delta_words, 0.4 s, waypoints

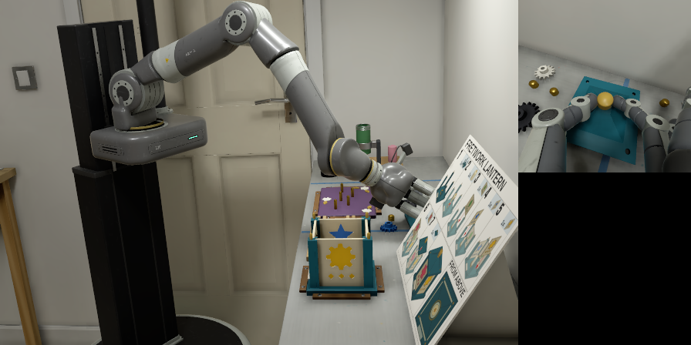R 387 518 1352, 83 54 13, 17 -2 -99, 20, tips 0 -22 176, 30 123 159, 0 21 178, -30 119 162. Base. Camera 568, -2 28 96, 100 7 0

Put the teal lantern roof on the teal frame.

R up 36 tipaway 0 close 16t500523490i500487510m500467484r500490506 B500500500
